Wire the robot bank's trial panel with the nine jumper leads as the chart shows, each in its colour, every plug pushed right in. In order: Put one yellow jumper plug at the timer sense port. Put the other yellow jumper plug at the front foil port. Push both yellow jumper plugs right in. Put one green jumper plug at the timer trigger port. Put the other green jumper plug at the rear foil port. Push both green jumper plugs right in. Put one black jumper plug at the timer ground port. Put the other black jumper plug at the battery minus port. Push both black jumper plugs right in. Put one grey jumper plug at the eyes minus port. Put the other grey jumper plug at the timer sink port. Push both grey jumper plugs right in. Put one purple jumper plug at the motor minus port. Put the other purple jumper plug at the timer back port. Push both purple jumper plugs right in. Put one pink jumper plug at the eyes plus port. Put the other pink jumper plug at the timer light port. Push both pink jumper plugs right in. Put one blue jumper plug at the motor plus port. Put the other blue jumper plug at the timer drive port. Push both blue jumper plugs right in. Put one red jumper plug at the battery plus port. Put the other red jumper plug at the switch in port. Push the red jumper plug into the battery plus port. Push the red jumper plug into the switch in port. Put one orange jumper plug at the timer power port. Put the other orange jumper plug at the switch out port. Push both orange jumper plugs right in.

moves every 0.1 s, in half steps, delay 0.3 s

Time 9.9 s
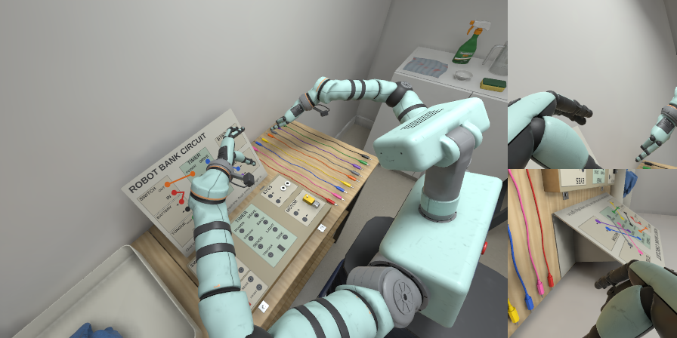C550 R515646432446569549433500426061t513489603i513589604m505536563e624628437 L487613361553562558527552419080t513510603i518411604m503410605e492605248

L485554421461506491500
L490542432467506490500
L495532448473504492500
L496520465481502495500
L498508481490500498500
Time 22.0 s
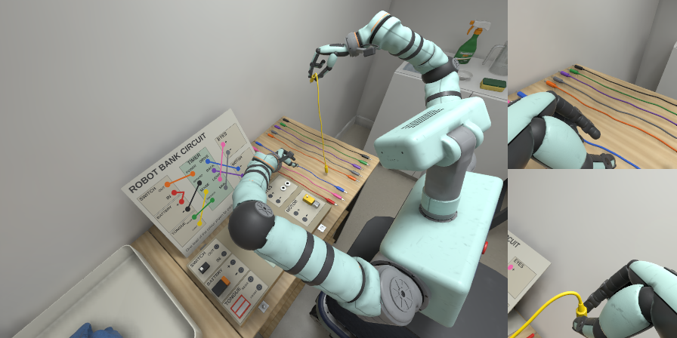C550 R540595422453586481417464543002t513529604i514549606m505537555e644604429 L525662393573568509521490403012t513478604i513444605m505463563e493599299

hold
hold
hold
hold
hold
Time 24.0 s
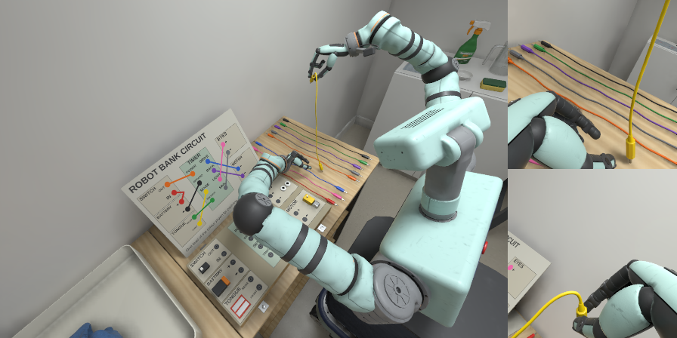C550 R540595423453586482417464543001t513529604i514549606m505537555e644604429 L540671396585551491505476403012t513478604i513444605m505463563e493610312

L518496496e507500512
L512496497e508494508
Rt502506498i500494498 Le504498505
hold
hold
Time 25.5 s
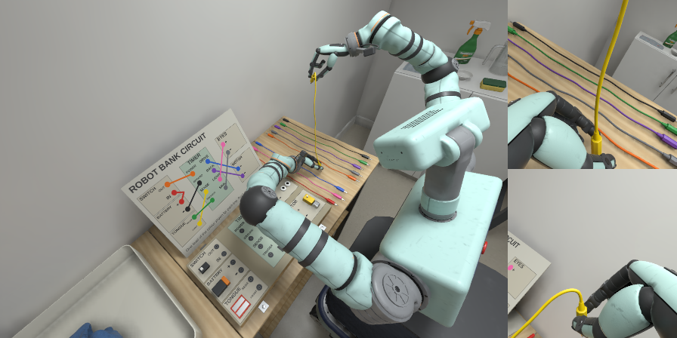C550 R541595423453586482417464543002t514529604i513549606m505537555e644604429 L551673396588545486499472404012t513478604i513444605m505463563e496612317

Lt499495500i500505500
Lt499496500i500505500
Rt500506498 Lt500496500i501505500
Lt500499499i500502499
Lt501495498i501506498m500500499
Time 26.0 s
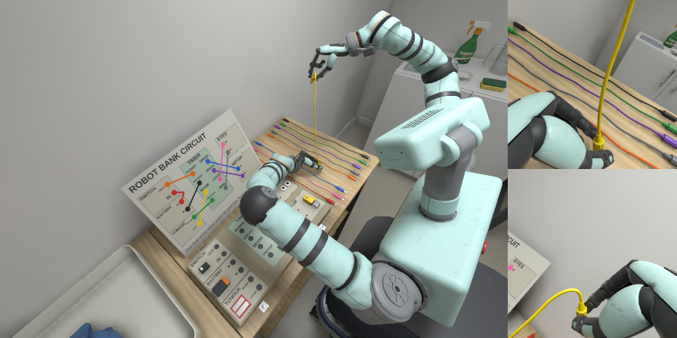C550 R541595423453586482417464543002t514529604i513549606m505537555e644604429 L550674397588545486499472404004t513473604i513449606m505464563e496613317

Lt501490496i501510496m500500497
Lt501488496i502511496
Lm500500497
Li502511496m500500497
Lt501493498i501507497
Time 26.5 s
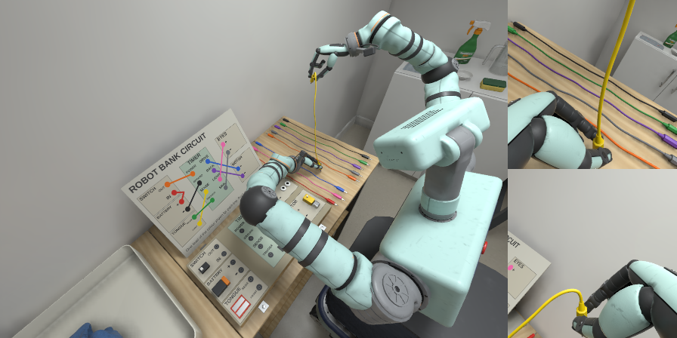C550 R541595423453586482417464543002t514529604i513549606m505537555e644604429 L550674397588545486499472404000t513471604i513452605m505463561e496613317

Lt501496500i500504499m500500497
Lt501496499
Lt501497499i501503499
Lt500499499i500501499m500500501
Lt499500500i500500499
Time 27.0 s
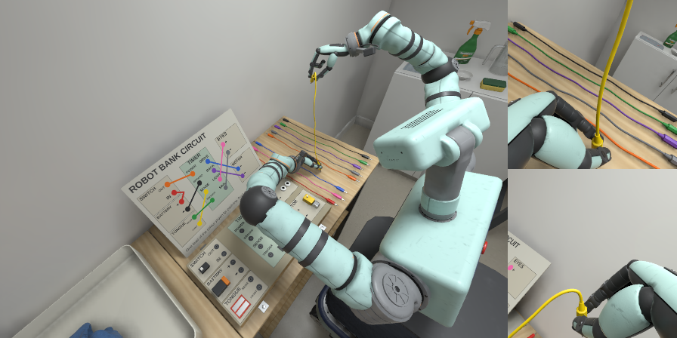C550 R541595423453586482417464543002t514529604i513549606m505537555e644604429 L550674397588545486499472404000t513471604i513452605m505463557e496613317

Lt500501500i500499500
Rt499506498 Lt500502500i500498500
Lt500502500i500497500
Lt500503500i500497500
Lt500503500i499496500m500500502
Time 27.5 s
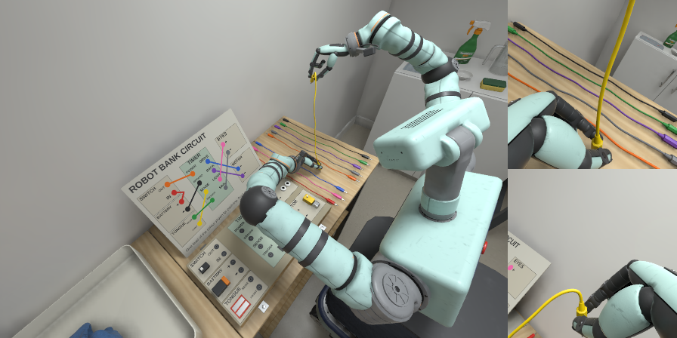C550 R541595423453586482417464543002t514529604i513549606m505537555e644604429 L550674397588545486499472404002t512472604i513451605m505463557e496613317

hold
Lt500502500m500500502
Li500498500m500500502
hold
Lm500500502
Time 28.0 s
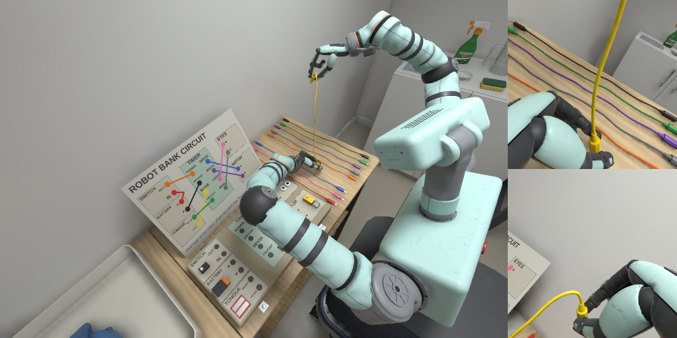C550 R541595423453586482417464543002t512529604i513549606m505537555e644604429 L550674397588545486499472404008t512475604i513446605m505463559e496613317

hold
hold
Lt501501500m500500501
hold
Lt500501500
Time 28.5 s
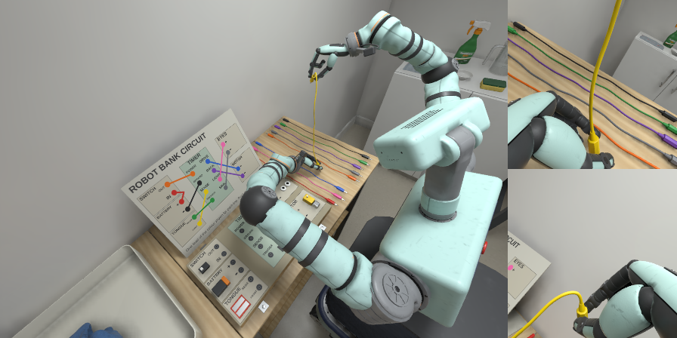C550 R541595423453586482417464543002t512529604i513549606m505537555e644604429 L550674397588545486499472404010t512476604i513445605m506463561e496613317

hold
L497498497
Rt501506499 L492500497
L482498495501498502500
L473494488504496505500
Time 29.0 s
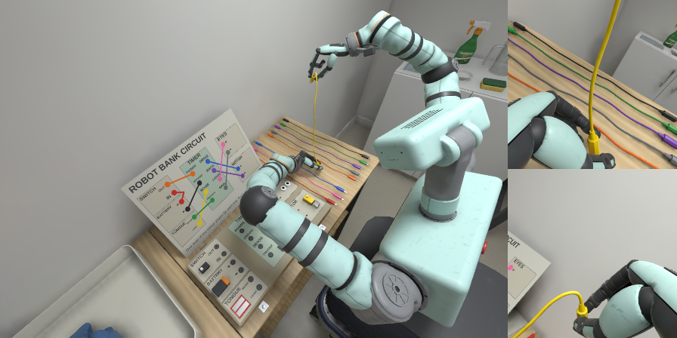C550 R541595423453586482417464543002t512529604i513549606m505537555e644604429 L550674397588545486499472404011t513477604i513444605m506463562e496613317

R500498496 L466484478507492512500
R500500496 L463468466511488519500
R502500495 L463456461513486525500
R502502495 L466452458514484527500
L473458464512486523500
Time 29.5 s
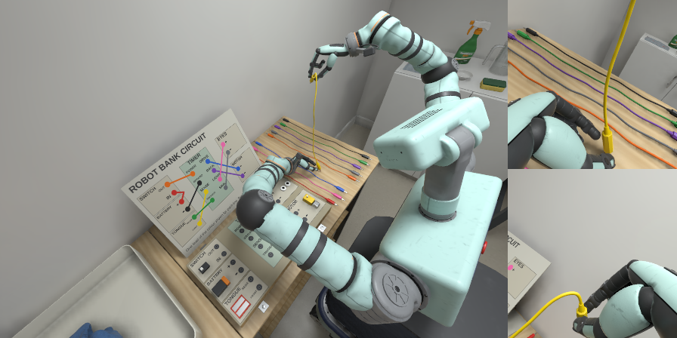C550 R540595423453586482417464543002t512529604i513549606m505537555e644604429 L544673395586550491504475403011t513477604i513444605m506463562e494610313

R499500498 L481472476509492516500
L489484485504496509500e507482486
L495492493e506490499
R501498497 Le502498504
hold
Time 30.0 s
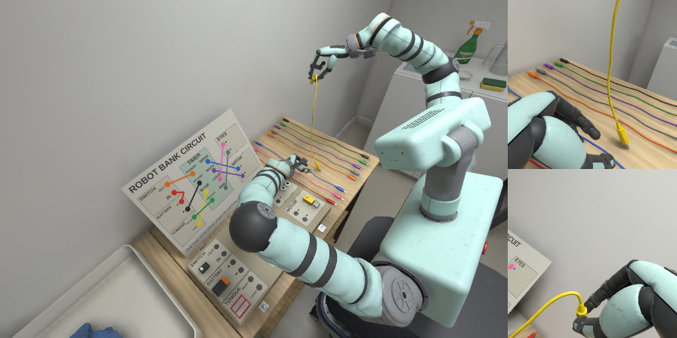C550 R541596422453586482417464543002t512529604i513549606m505537555e644604429 L536663386574567508520489403011t513477604i513444605m506463562e494597297

hold
hold
L503502503498500496500
L506508508496500491500
L508516514493500484500
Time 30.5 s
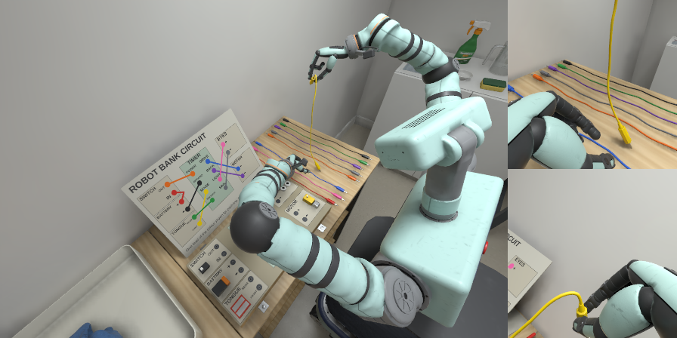C550 R540596422453586482417464543002t512529604i513549606m505537555e644604429 L535663385573568509521490403011t513477604i513444605m506463562e495595296

Rt502507498 L511524521488500477500
L513528525485498471500
L516530526485498471500
L516530526485500471500
L517528523488500473500
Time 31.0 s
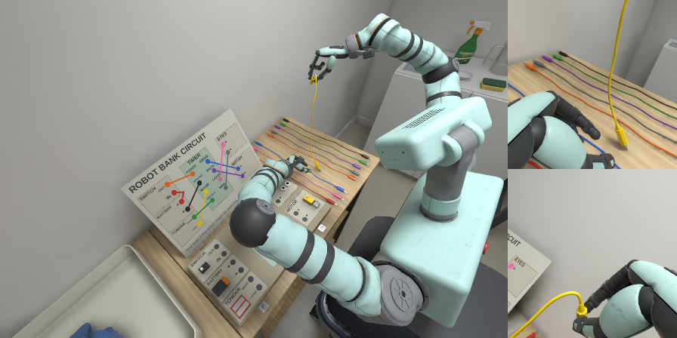C550 R540596422453586482417464543002t513529604i513549606m505537555e644604429 L537667390582557504518479404011t513477604i513444605m506463562e493603304

L519520518491498480500
L523510512494498487500
L525502507
L523498503
L517494499
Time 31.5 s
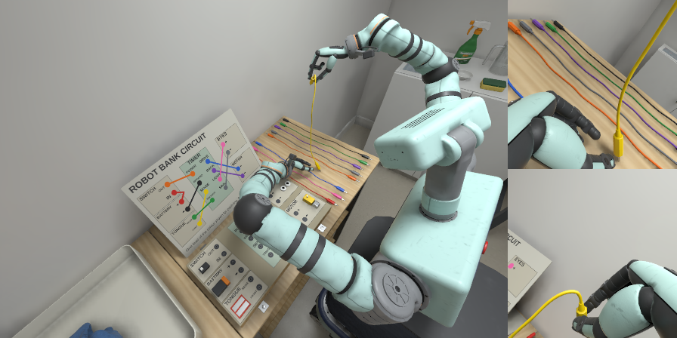C550 R540596423453586482417464543002t513529604i513549606m505537555e644604429 L542674397593536498512464407011t513477604i513444605m506463562e493613313

L511494500500500500500
hold
hold
hold
L503496497
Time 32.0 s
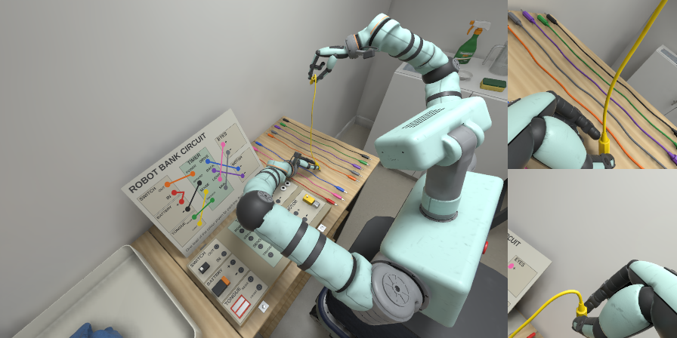C550 R541596422453586482417464543002t513529604i513549606m505537555e644604429 L547674398594535498512463408011t513477604i513444605m506463562e494613315

L505496498t500498500i500501500e506498508
Lt500496500i500503500
hold
Lt500496500i500503500
Lt500497500i500503500
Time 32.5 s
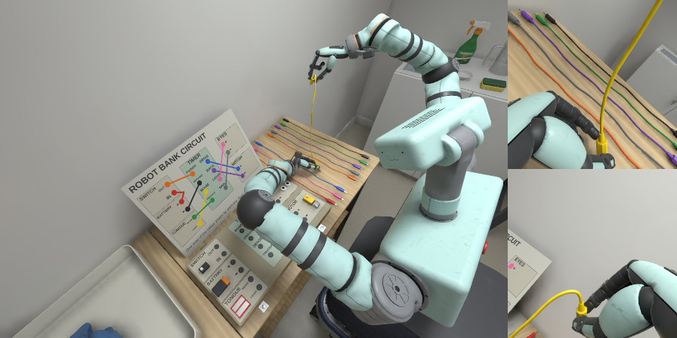C550 R540596422453586482417464543002t513529604i513549606m505537555e644604429 L548674398594535498512463408010t513476604i513445605m506463562e495613316

Lt500497500i500503500
Lt500497500i500504500
Lt500498500i500502500
Lt500497499i500503499
Lt500492497i501507497m500500497
Lt501489496i502511496
hold
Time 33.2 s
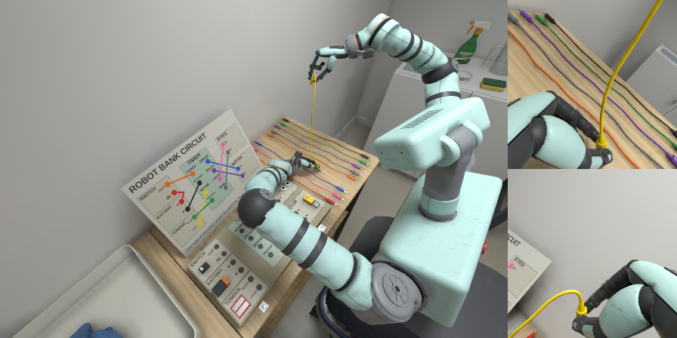C550 R540596423453586482417464543002t513529604i513549606m505537555e644604429 L547674398594535498512463408002t513472605i513449605m506463562e495613316

Lm500500497
Lt501490497
Lm500500497
R500496496 L501496497m500500497
R496498491 L500488496
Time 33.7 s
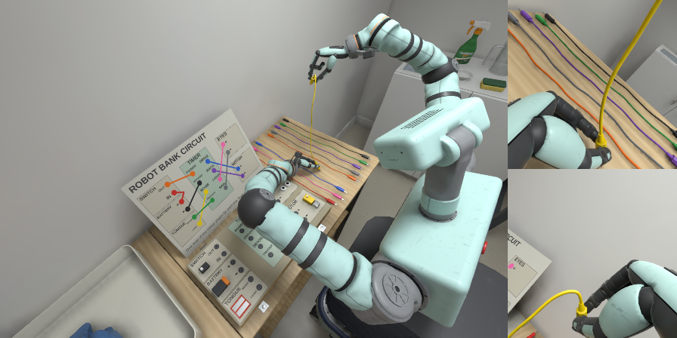C550 R540596423453586482417464543002t513529604i513549606m505537555e644604429 L547674398594535498512463408001t513470604i513451605m506463559e495613316

R491500484497498499500 L497476493501500502500
R484502474495496498500t500507498 L490458487502500505500m500500498
R479504461494494496500 L485442480505502507500
R473510448491492495500 L475434472506504508500
R468516437489490496500 L462432462507508510500
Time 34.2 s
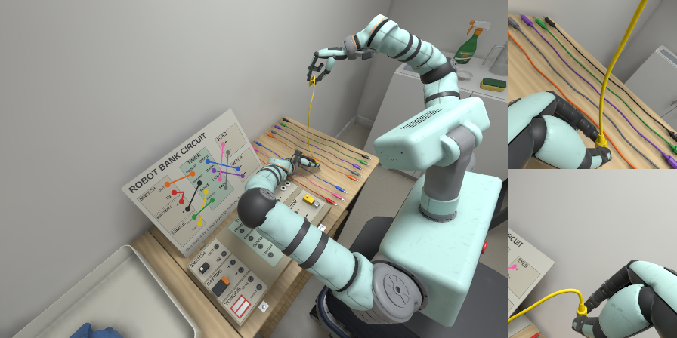C550 R539597421454586480416465542002t513529604i513549606m505537555e643604429 L547671397593536499513464408001t513470604i513451605m506463555e495611315

R465520430489490494500 L451436454507512512500
R465524426489490494500i501493498 L442440447507514512500
R466526423489490496500t500508498i501492498 L438442444509514511500
R468528422489490496500t501510497i502491497m500501499 L438446442509516511500
R468528422489490494500t501510496i502489496e453492492 L442452436507514512500
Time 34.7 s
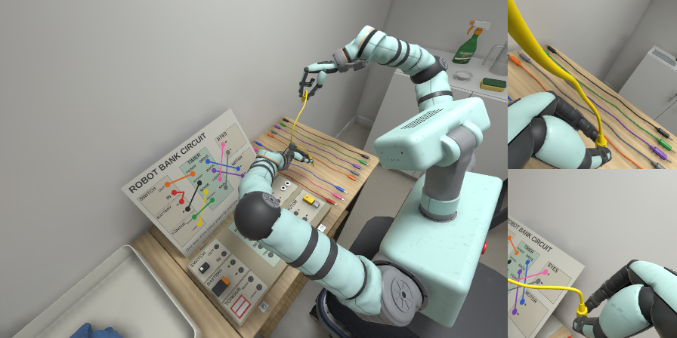C550 R530602403461586467411474538001t513529604i513549606m505537555e632602430 L535653386589546495509472404001t513470604i514451605m506463553e496595299

R467530425490492493500t501511496i502488496m500501498 L445460430507510512500
R468530422491492495500t501513495i502487495 L452472420507506512500
R468534422489492496500t501509497i501491497 L460484413507504510500e486514412
R466536427490492498500t501510497i501490497 L464492407506500508500e481534401
R466536427492492497500t501511496i501488496 L464498402504498509500e487542395
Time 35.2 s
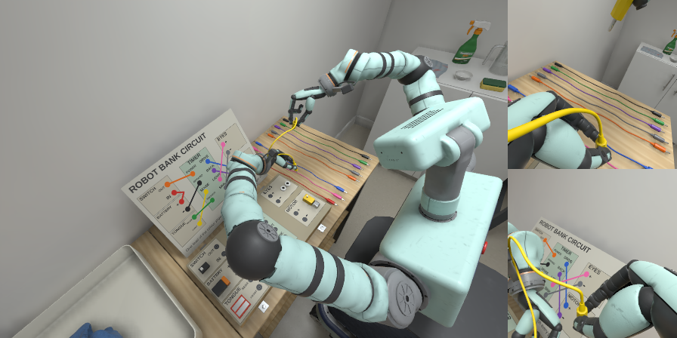C550 R521611381469584456407483532001t513530604i514549606m505538553e619600427 L519642368582556491503481402001t513470604i514451605m506463553e494591280

R468534427492492497500t501512496i502487495 L468500403504498509500e494552396
R469534429492494497500t501509497i502491497 L468498403506498508500e502558399
R469536429491494495500t501510497i502490497 L468498403506498508500t502489497m500499499e512558403
R469534429491492495500t501506498i501493498 L468498403505498511500
R469536429490492498500t501507498i501492497 L468500403504498509500
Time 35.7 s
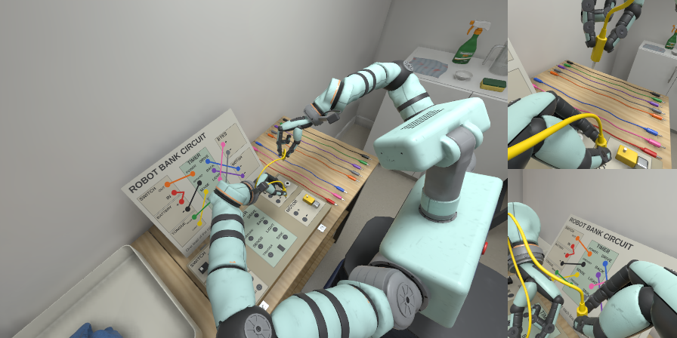C550 R511622361476582447404489526001t513530604i513549606m505538553e603601422 L509642342578563497507488401001t513470604i514451605m506463553e493604249

R469536429490494498500t501509498i501490497 L468498403504498509500
R469536429492494497500t501510497i501489497 L468498403504498509500
R469536429492492497500t502512496i502488496 L468498403506498508500
R470536430490494498500t501513495i502487495 L470498406506498508500
R470538432490494498500 L472502410504496509500
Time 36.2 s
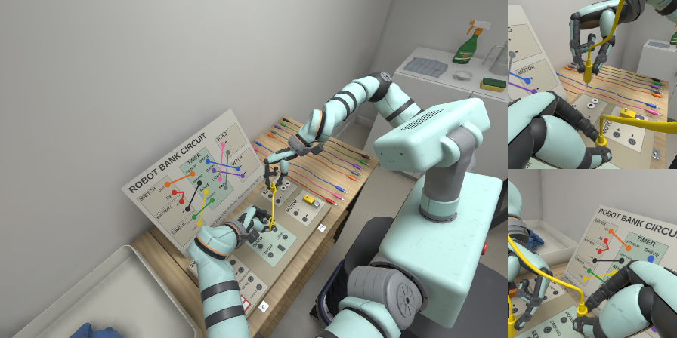C550 R503632343483578440402495521002t513530604i513549606m505538553e590604416 L501642319573569504511494401001t513470604i513451605m506462552e499617229

R475540443493494499500 L475512422503496507500
R480546454496496500500t501512496 L479522437502494505500
R486552469497498499500 L486534458500492504500
R492554482 L492546473498492501500
R497550488t502510496i502489496 L495548485498492501500
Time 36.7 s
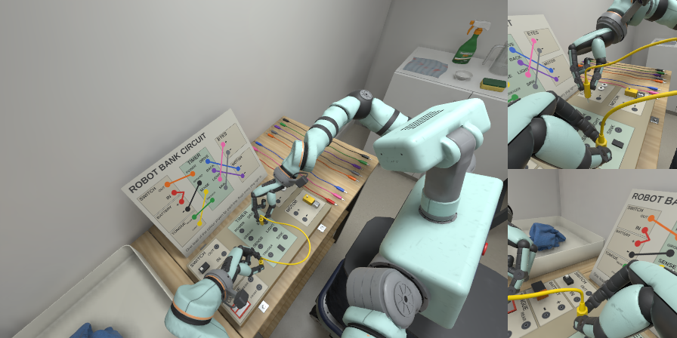C550 R494643324489574434401499515001t513530604i513549606m505538553e575612405 L492645295567573511516501401001t513470604i513451605m506462552e512630215

R499544492t501507498i501493498e488524492 L498542490498492501500
R499530494t501505498i501494498m500499501 L499528492498494501500
R502518495m500499502 L502516495501496502500
R504508498 L504506498
hold
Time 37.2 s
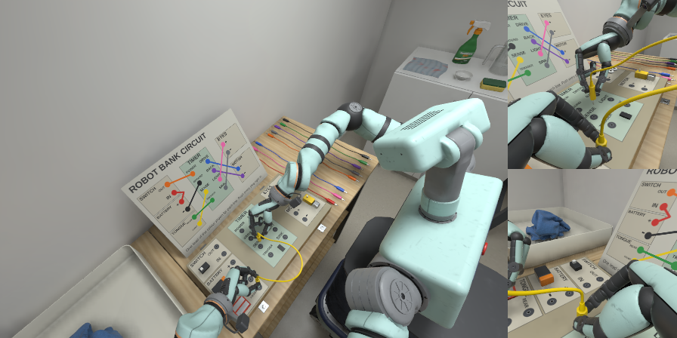C550 R491658320490574433401500514002t513529604i513549606m505538553e569620401 L489658289566574516524500403001t513470604i513451605m506462552e519634210

hold
hold
L502496499
hold
R504496500
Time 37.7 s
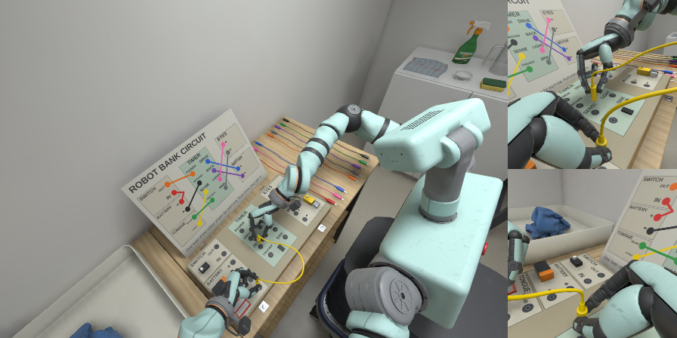C550 R491659319490574433401500514002t513529604i513549606m505537555e569621401 L489659289565574517525501403001t513470604i513451605m506462552e519634210

R505496502
hold
hold
hold
R504502498499500503500 L504502500499500498500
R505506498498502505500 L504508498t503489496i501509497
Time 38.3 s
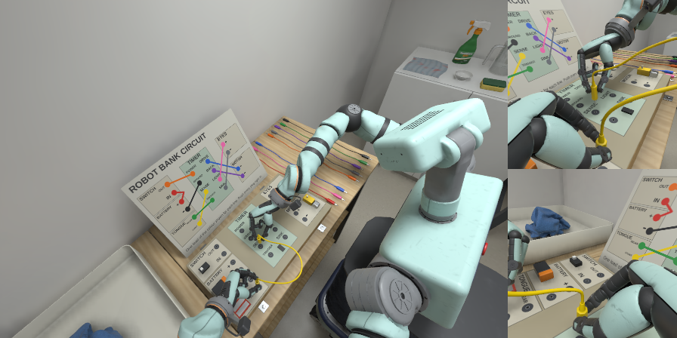C550 R492659320490574433401500514002t513529604i513549606m505537555e569621401 L489659289565574517525501403001t513470604i513451605m506462552e519634210

R505512498501502506500 L504510498501500497500
R505514498501500506500 L504512498501500497500e498490501
R504512498 L504512498501500497500
R504508500 L503508501
R504506500 L503504501
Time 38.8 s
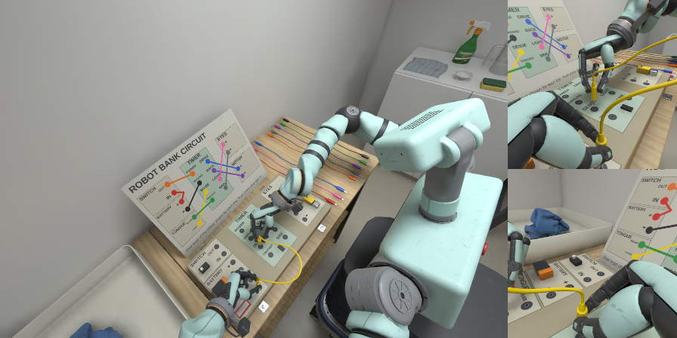C550 R492662319487573433401496515002t513529604i513549606m505537555e569625402 L490662289567572518525501403001t514470604i513450605m506462552e520633210

R503504501 L503502501
Lt500490496i502510496
R502498499
L504500498t499491497
hold
